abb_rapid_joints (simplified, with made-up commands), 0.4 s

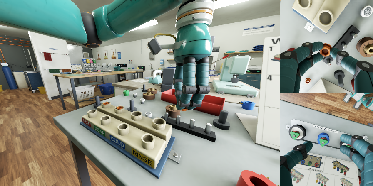R joints 103 89 -66 116 116 -101 -68, 361 -292 242, 1 0 -100, -52 86 0, 49, tips 0 -34 146, 12 33 147, -12 33 147. L joints 82 59 -57 118 -86 98 122, 384 148 107, 0 -1 -100, 70 71 -1, 10, tips 0 15 145, 12 -13 147, -12 -13 147. Torso joints 483. Base. Camera 172 68 186, 66 70 -28, 73 -68 0
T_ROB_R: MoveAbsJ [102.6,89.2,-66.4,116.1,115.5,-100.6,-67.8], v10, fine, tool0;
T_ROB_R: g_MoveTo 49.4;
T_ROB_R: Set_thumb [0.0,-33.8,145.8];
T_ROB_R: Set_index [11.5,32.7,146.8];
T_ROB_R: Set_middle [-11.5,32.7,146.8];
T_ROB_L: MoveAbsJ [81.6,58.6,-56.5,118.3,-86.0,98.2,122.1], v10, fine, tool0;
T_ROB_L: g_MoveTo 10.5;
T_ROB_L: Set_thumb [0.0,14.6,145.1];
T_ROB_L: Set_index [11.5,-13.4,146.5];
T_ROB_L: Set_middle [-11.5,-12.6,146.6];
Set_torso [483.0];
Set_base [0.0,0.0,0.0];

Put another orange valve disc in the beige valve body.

T_ROB_R: MoveAbsJ [102.6,89.1,-66.5,116.0,115.4,-100.6,-67.9], v10, fine, tool0;
T_ROB_R: g_MoveTo 50.0;
T_ROB_R: Set_thumb [0.0,-34.9,145.7];
T_ROB_R: Set_index [11.5,33.1,146.9];
T_ROB_R: Set_middle [-11.5,33.1,146.9];
T_ROB_L: MoveAbsJ [73.5,76.6,-51.1,129.9,-81.9,94.8,121.4], v300, fine, tool0;
T_ROB_L: g_MoveTo 0.0;
T_ROB_L: Set_thumb [0.0,9.7,143.5];
T_ROB_L: Set_index [11.5,-10.3,145.5];
T_ROB_L: Set_middle [-11.5,-8.9,144.9];
Set_base [0.1,-0.2,0.0];
